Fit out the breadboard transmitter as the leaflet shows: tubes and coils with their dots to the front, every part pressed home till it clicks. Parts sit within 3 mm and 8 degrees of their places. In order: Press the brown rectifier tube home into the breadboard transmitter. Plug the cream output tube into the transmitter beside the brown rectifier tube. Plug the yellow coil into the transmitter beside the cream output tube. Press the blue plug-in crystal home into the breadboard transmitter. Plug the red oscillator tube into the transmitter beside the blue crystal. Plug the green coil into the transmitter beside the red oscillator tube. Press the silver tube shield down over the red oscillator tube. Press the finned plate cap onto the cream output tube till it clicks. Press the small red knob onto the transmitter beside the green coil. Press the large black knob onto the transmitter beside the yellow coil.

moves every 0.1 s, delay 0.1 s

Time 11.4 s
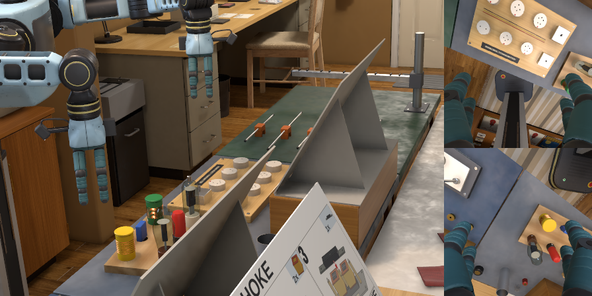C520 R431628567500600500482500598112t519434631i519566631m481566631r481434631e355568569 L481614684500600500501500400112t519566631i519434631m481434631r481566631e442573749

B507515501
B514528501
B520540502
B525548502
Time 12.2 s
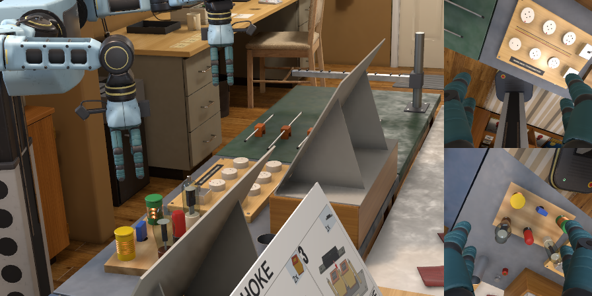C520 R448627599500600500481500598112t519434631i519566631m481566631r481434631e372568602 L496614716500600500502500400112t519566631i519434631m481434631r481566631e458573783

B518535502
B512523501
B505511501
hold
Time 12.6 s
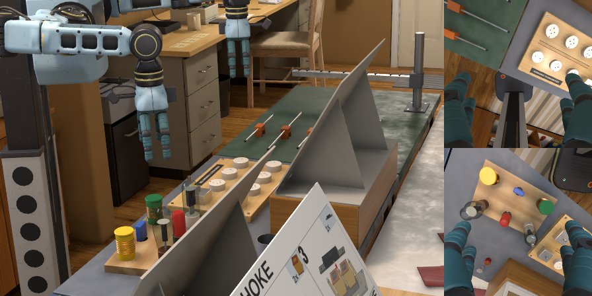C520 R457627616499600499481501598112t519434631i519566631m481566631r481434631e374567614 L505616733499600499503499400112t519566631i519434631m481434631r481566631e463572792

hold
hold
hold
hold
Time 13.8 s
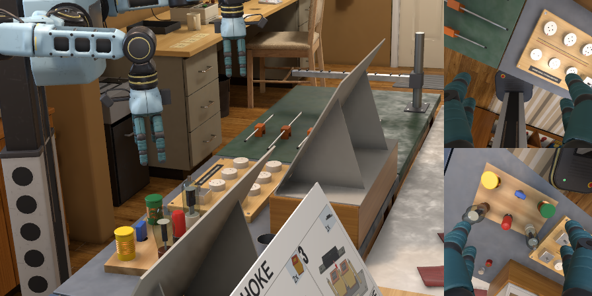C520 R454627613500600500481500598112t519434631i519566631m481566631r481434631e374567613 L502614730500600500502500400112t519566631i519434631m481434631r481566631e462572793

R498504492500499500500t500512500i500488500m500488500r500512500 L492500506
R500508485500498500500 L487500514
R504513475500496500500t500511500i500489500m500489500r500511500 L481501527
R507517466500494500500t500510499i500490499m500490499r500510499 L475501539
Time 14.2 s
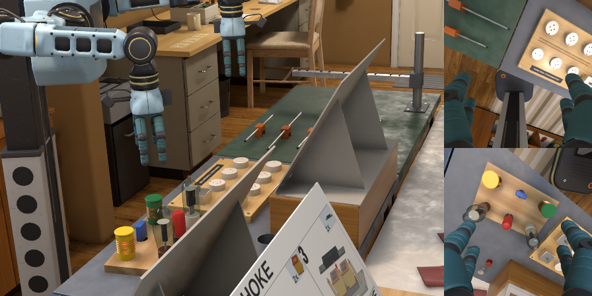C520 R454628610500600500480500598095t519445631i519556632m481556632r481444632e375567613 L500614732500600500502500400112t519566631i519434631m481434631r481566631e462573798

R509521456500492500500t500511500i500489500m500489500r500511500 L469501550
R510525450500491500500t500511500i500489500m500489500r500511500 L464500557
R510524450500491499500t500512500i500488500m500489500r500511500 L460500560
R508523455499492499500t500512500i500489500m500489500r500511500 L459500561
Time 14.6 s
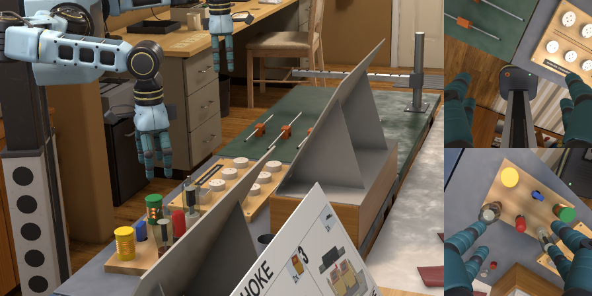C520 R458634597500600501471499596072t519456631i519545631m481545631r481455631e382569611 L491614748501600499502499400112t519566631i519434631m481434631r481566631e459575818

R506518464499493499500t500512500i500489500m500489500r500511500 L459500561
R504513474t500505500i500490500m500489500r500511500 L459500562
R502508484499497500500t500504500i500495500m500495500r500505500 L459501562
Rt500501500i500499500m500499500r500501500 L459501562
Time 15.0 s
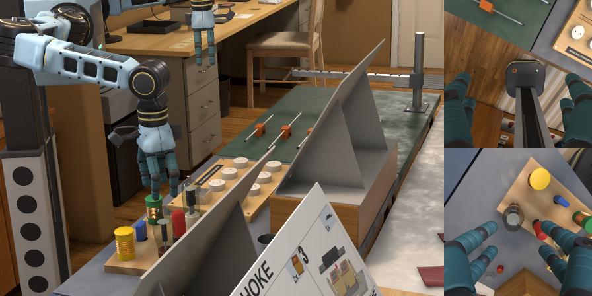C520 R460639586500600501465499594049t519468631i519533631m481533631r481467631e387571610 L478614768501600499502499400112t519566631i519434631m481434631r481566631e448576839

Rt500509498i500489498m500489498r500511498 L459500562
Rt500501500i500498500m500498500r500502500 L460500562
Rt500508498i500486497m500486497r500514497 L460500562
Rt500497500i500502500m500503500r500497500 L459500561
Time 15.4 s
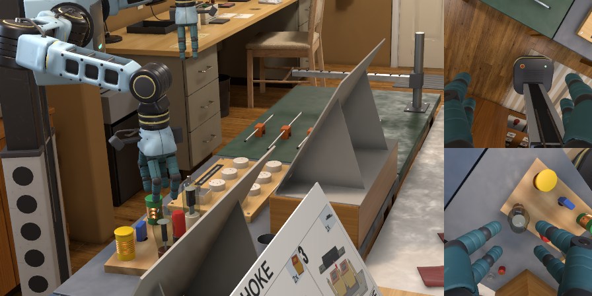C520 R461640585500600500464500593039t519473631i519528631m481528631r481472631e387571610 L465614789501600499502499400112t519566631i519434631m481434631r481566631e428577855

Rt500497500 L459500561
Ri500506501m500506501r500494501 L460499560
Rt500498501 L463500556
L467499550
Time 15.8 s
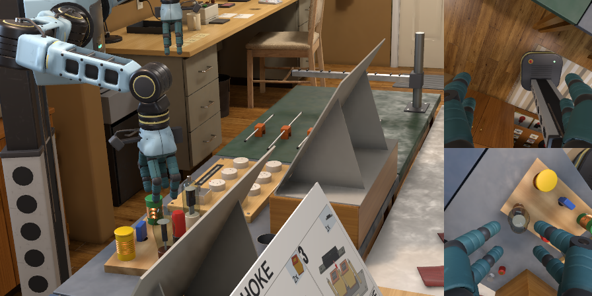C520 R461640585500600500464500593042t519470631i519529631m481529631r481471631e387571610 L453615809501600499502499400112t519566631i519434631m481434631r481566631e399576864

L473499539
L481499528e460501497
L488499516
hold
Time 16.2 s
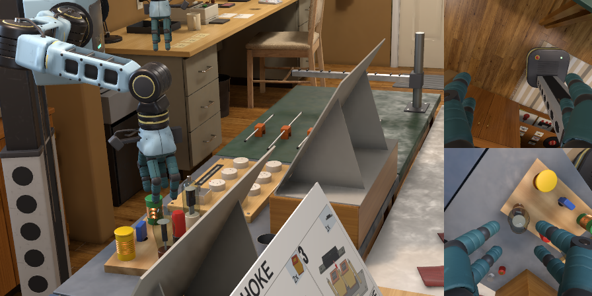C520 R460640585500600500464500593043t519470631i519529631m481530631r481470631e388572610 L445614822500600499503499400112t519566631i519434631m481434631r481566631e381575863

hold
hold
R499502499
hold
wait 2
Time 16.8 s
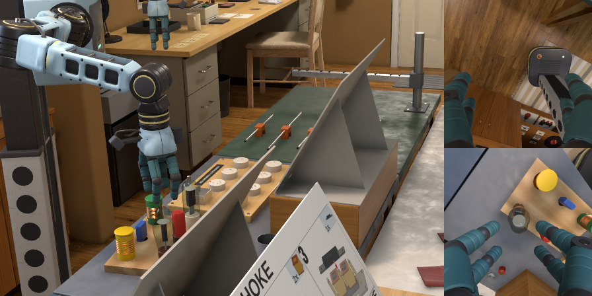C520 R461640585500600500464500593043t519470631i519529631m481530631r481470631e388572610 L444614823500600500503500400112t519566631i519434631m481434631r481566631e380576863

R498503498 L497501496
R498504498 L496500495
hold
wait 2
R499510499 L497501496
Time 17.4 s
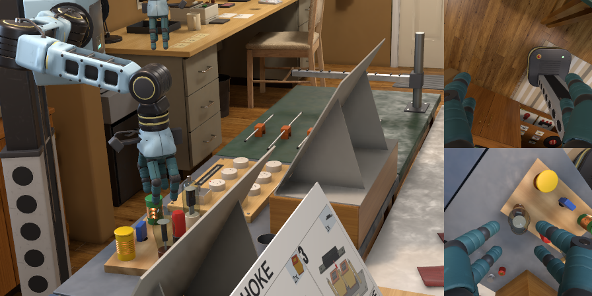C520 R460640585500600500464500593043t519470631i519529631m481530631r481470631e388572610 L444614823500600500503500400112t519566631i519434631m481434631r481566631e380576863

R499519500
R499530500
R500536500
R499540500
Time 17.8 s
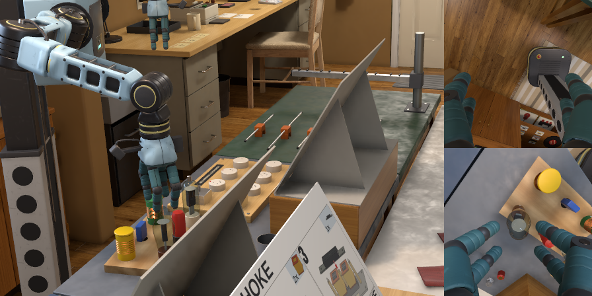C520 R460648585500600500464500593043t519470631i519529631m481530631r481470631e389572609 L444614823500600500503500400112t519566631i519434631m481434631r481566631e380576863

R499539499
R499534499
R498526499
R498517499
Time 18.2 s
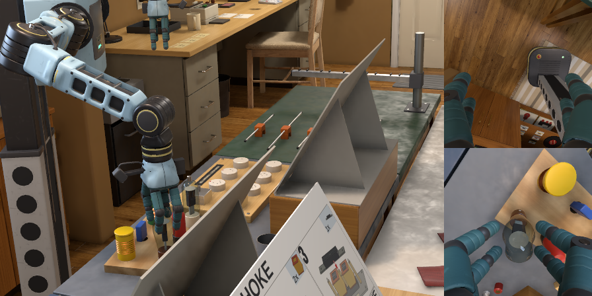C520 R461658585500600500464500593043t519470631i519529631m481530631r481470631e393574609 L444614823500600500503500400112t519566631i519434631m481434631r481566631e380576863

R498509499
R499504499
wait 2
Rt500512500i500488500m500488500r500512500
hold
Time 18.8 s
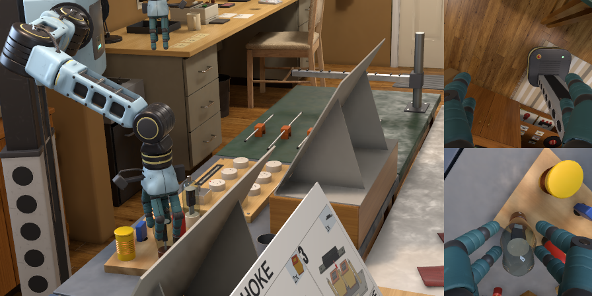C520 R460660585500600500464500593043t519470631i519529631m481529631r481471631e393575609 L444614823500600500503500400112t519566631i519434631m481434631r481566631e380576863

Rt500512500i500488500m500488500r500512500
Rt500501499i500498499m500497499r500503499
Rt500506497i500491496m500489496r500510496
Rt500510495i500483493m500482493r500517493
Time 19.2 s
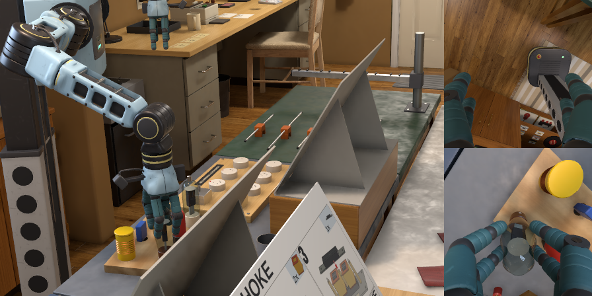C520 R460660585500600500464500593028t519478632i519522632m481523632r481478632e393575609 L444614823500600500503500400112t519566631i519434631m481434631r481566631e380576863

R499498499t500512496i500482493m500480493r500519493
R499490499m500481493
R499478499
R499465499t499509497e492497501
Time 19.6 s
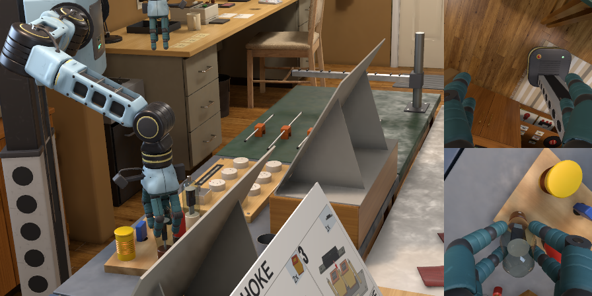C520 R460658586500600500464500593023t519481630i519520630m481522631r481479631e392574609 L444614823500600500503500400112t519566631i519434631m481434631r481566631e380576863

R500452500r500518493e491498501
R502442503500501500500
R507439509500502500500
R513441518501503500500
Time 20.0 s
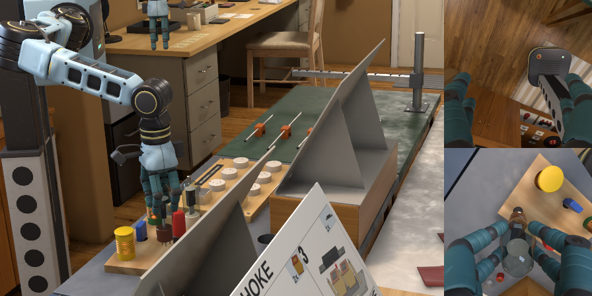C520 R461642586500600499464501593023t519481630i519520630m481522631r481479631e387572610 L444614823500600500503500400112t519566631i519434631m481434631r481566631e380576863

R522454530501505500500
R530472541501507501500
R536490550501508501500
R538503555501509500500
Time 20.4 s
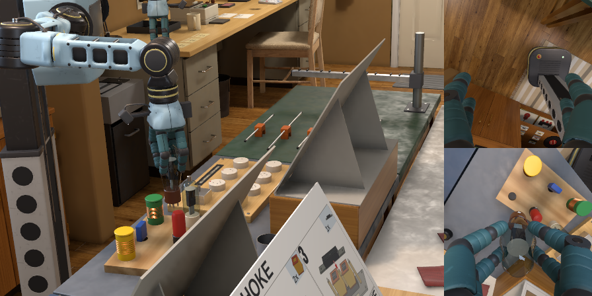C520 R468628596500600499470501595023t519481630i519520630m481522631r481479631e391573609 L444614823500600500503500400112t519566631i519434631m481434631r481566631e380576863

R538510558501509500500
R537513559500509499500
R535514560501509500500
R533515561501509499500
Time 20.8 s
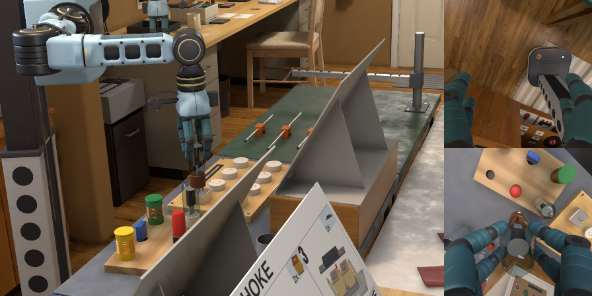C520 R481630615500600499480501598023t519481630i519520630m481522631r481479631e403577609 L444614823500600500503500400112t519566631i519434631m481434631r481566631e380576863

R532515562501509499500
R530515563501509499500e558520515
R530514562500509500500
R529514562500509500500
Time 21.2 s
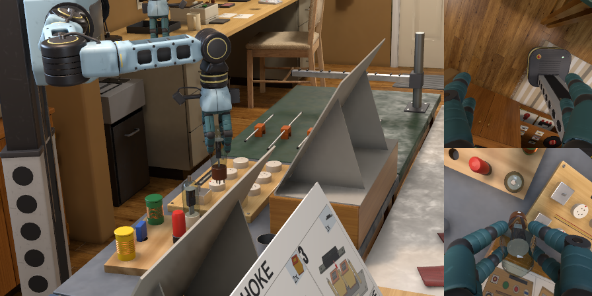C520 R492635636500600500490500600023t519481630i519520630m481522631r481479631e417583612 L444614823500600500504500400112t519566631i519434631m481434631r481566631e380575863

R529514563500509499500
R529514563501509499500
R529514563501509499500
R529514562501509499500
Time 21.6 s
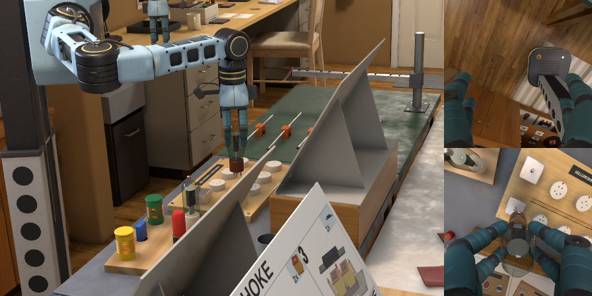C520 R502639656500600499500501600023t519481630i519520630m481522631r481479631e432588620 L444614823500600500504500400112t519566631i519434631m481434631r481566631e380575863

R528514563500509499500i501485495r501518493
R528514563500509499500
R528514563501509499500
R528514562501509499500
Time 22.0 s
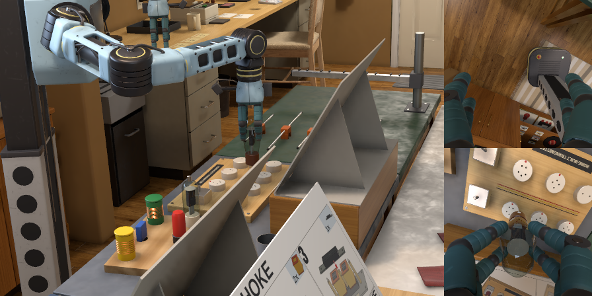C520 R512643677500600499510501599023t519481630i519520630m481522631r481479631e447593633 L444614823500600500504500400112t519566631i519434631m481434631r481566631e380575863

R526513559501509499500
R524512553500508499500
R519509543500506499500
R513507532500504499500
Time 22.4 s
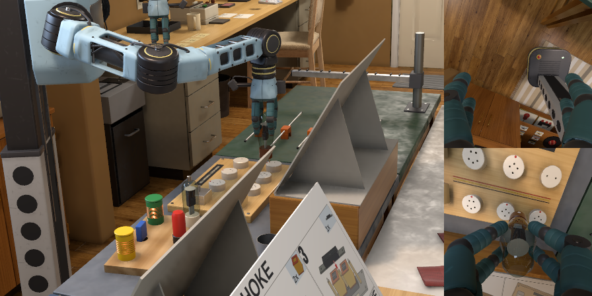C520 R521647696499600500520501598023t519481630i519520630m481522631r481479631e457595649 L445614823500600500504500400112t519566631i519434631m481434631r481566631e380575863

R507505520500503499500
hold
Ri501485495m501481492r501518493
R498501499501500499500
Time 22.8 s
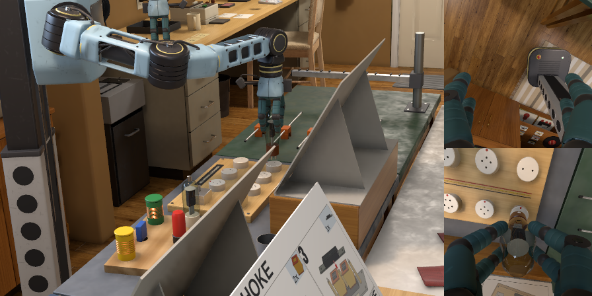C520 R524649703499600499523501597023t519481630i519520630m481522631r481479631e459595654 L445614823500600500504500400112t519566631i519434631m481434631r481566631e380575863

hold
hold
R498507498500501499500
R498513498500502499500
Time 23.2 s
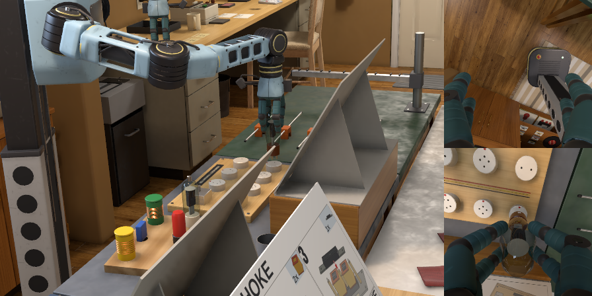C520 R524649703500600500523500597023t519481630i519520630m481522630r481479631e459595654 L444614823500600499504499400112t519566631i519434631m481434631r481566631e380575863

R497516498
R497514498
R497509499
hold
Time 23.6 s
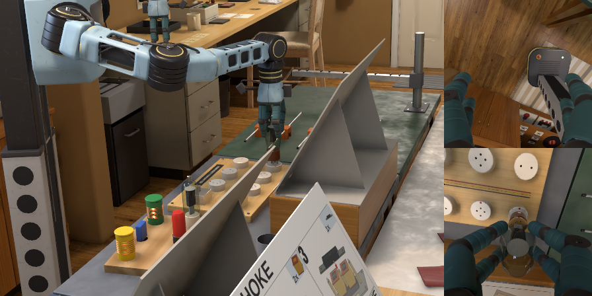C520 R524653703501600499525500597023t519481630i519520630m481522630r481479631e459597654 L445614823500600499504499400112t519566631i519434631m481434631r481566631e380575863

hold
hold
R498503498i501485495m501481493r501518493
R498506498i501485495m501481493r501518493
R497508498i501485495m501481493r501518493
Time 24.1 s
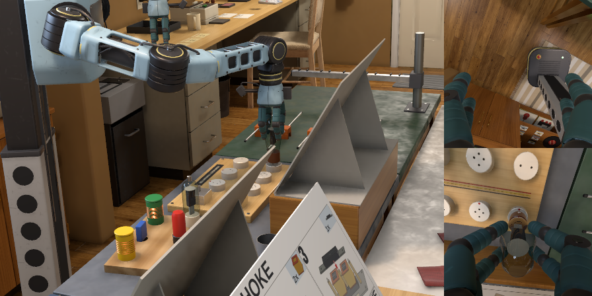C520 R524654703501600499525500597023t519481630i519520630m481522630r481479631e459597655 L444614823500600499504499400112t519566631i519434631m481434631r481566631e380575863

R497509498i501485495m501481493r501518493
R497509498i501485495m501481493r501518493
R498511498t499508498i501485495m501481493r501518493
R498513498i501485495m501481493r501518493
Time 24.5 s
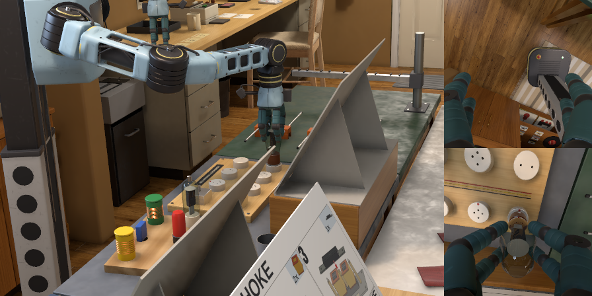C520 R524655703501600500525500597023t519481630i519520630m481522630r481479630e459598655 L444614823500600499504499400112t519566631i519434631m481434631r481566631e380575863

R498515498i501485496m501481493r501518494
Rt499510497i500484495m500482494r500517494
R498514498
hold
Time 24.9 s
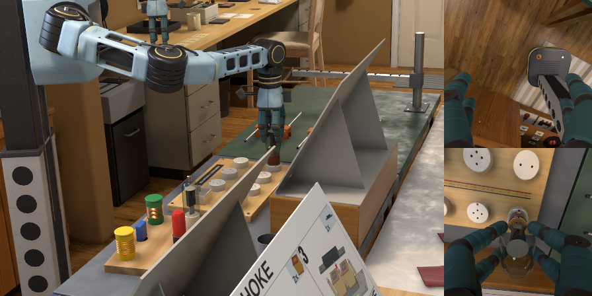C520 R524656703502600500525500597022t519480630i519519630m481521630r481479630e459598655 L444614823500600500504500400112t519566631i519434631m481434631r481566631e381575863

hold
R498508497
R498503497
R498500498
R498498498
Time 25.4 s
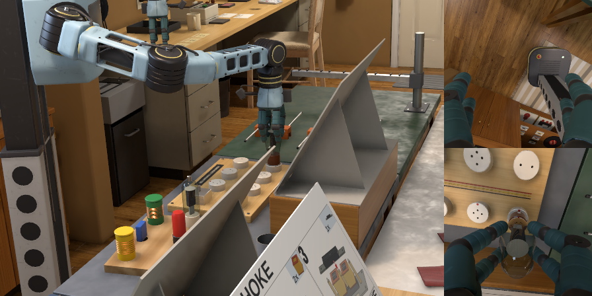C520 R524656703501600499525500597023t519480630i519519630m481521630r481479630e459598655 L444614823500600500503500400112t519566631i519434631m481434631r481566631e381576863

R498498498
R498498498
hold
hold
R498500498t500505498i500492497m500491497r500509497
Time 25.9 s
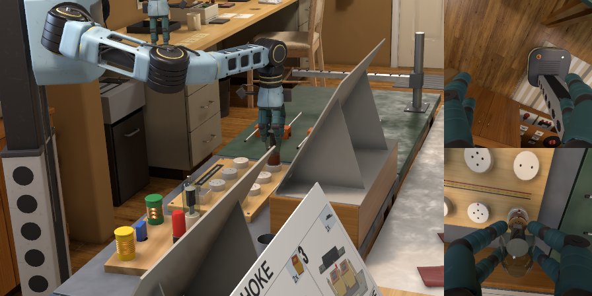C520 R524655703501600500525500597024t519480630i519520630m481522630r481478630e459598655 L444614823500600499504499400112t519566631i519434631m481434631r481566631e380576863

R498502498t500500499i500500499m500500499r500500499
Rt500498500i500502500m500502500r500498500
R498501498t500496500i500504500m500504500r500496500
R498500498t499492501i500508501m500507501r500493501
R498498498t499490501i500510501m500508501r500491501
R498492498m500505501r500495501
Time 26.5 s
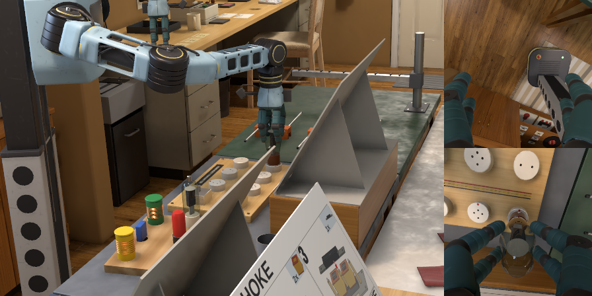C520 R524655703501600499525500597034t519474630i519525630m481527631r481473630e459598655 L444614823500600499504500400112t519566631i519434631m481434631r481566631e380575863

R497483498t500497500i500504500m500502500
R497470499i500501500
R496460497t500501500
R491455491
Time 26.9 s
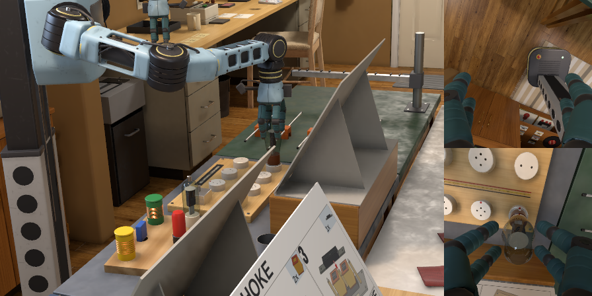C520 R524649703501600499525500597045t519469631i519531631m481530631r481469631e459595654 L444614823500600499504499400112t519566631i519434631m481434631r481566631e380575863

R485456482
R474466468
R465477456501501501500
R459491447e478495462
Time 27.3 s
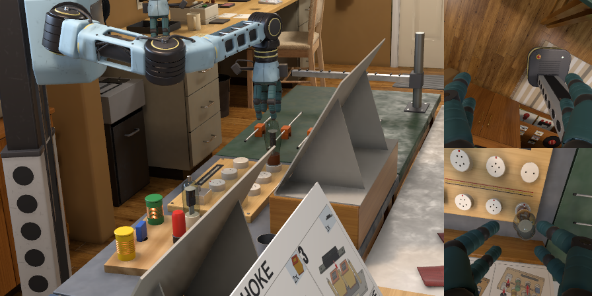C520 R519636697502600499525500597044t519470631i519530631m481530631r481470631e455591643 L445614823500600499504499400112t519566631i519434631m481434631r481566631e380575863

R456500443
R455505442500501501500
R454508443
R454509443500501501500
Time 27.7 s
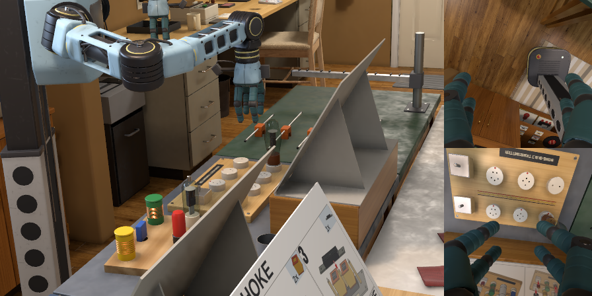C520 R506634680502600500526499597044t519470631i519530631m481530631r481470631e441590626 L444614823500600499504499400112t519566631i519434631m481434631r481566631e380575863

R454511443
R454511442500501502500
R455511442
R455510442
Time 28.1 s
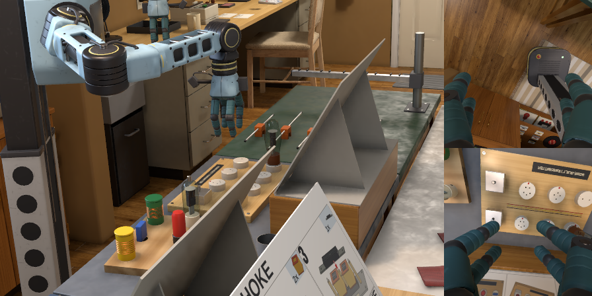C520 R492637662502600500527500596044t519470631i519530631m481530631r481470631e423586614 L444614823500600499504499400112t519566631i519434631m481434631r481566631e380575863

R455510442500501501500
R454510442
R455510444500501501500
R459509449
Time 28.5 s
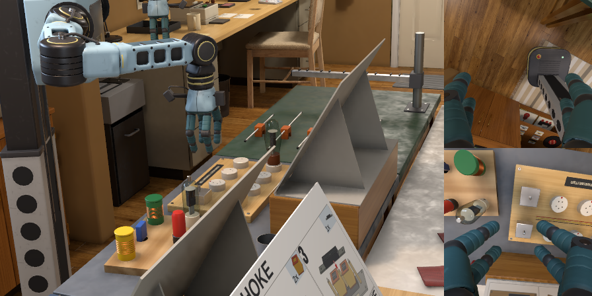C520 R478640644501600500527500596044t519470631i519530631m481530631r481470631e403577609 L444614823500600499504499400112t519566631i519434631m481434631r481566631e380575863

R464508455500501501500
R472506465
R479505475
R487504485
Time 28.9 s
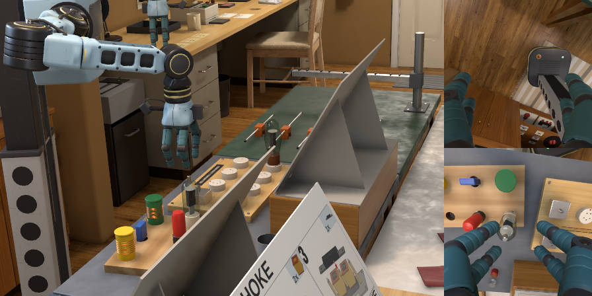C520 R468642631501600500528500596044t519470631i519530631m481530631r481470631e391571609 L444614823500600500503500400112t519566631i519434631m481434631r481566631e380575863

R493503492
hold
hold
hold
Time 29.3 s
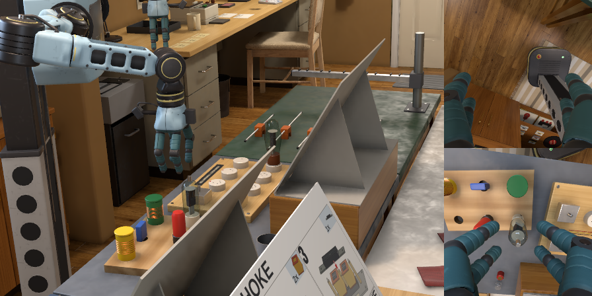C520 R466642628500600500529500596044t519470631i519530631m481530631r481470631e390570610 L444614823500600500503500400112t519566631i519434631m481434631r481566631e380575863

hold
R503504497500506500500t500504500i500496500m500496500r500504500
R508508495500513500500i500494499m500494499r500506499
R514511494501520500500i500496500m500497500r500504500
R516514493501524500500t500504499i500493499m500493499r500507499
